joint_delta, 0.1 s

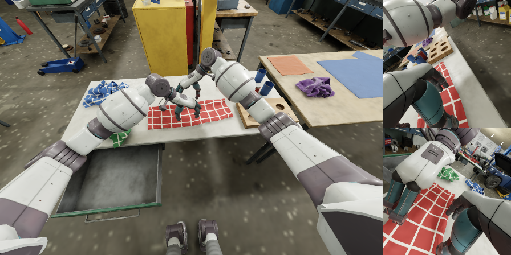R joints 70 22 -41 78 77 -85 -57, 764 -43 891, 0 1 -100, -4 100 1, 79, tips 21 8 153, 30 108 154, 6 108 154. L joints 66 32 -55 104 70 -70 -26, 629 -26 875, 0 -1 -100, -15 99 -1, 80, tips 21 -8 153, 30 -108 155, 6 -108 155. Torso joints 492. Base. Camera 179 -7 1444, 55 -5 -84, -9 -100 0

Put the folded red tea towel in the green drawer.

R485494495484497514472501t500500500i500499500m500500500 L507476491449520503437501t500500500i500500500m500500500 B500500500
